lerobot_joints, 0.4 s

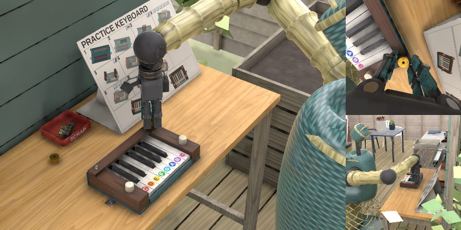R joints 109 27 85 113 -73 -86 -142, 603 51 83, 0 1 -100, 73 -69 0, 34. Torso joints 429. Camera -189 1018 1049, 47 -64 -61, -80 -60 0
{"j1.pos": 109.4, "j2.pos": 27.0, "j3.pos": 84.6, "j4.pos": 113.2, "j5.pos": -72.9, "j6.pos": -86.1, "j7.pos": -141.7, "grip.pos": 31, "t1.pos": 429.2}

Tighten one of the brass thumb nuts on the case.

{"j1.pos": 109.4, "j2.pos": 27.1, "j3.pos": 84.6, "j4.pos": 113.2, "j5.pos": -72.9, "j6.pos": -86.1, "j7.pos": -142.1, "grip.pos": 0, "t1.pos": 429.2}
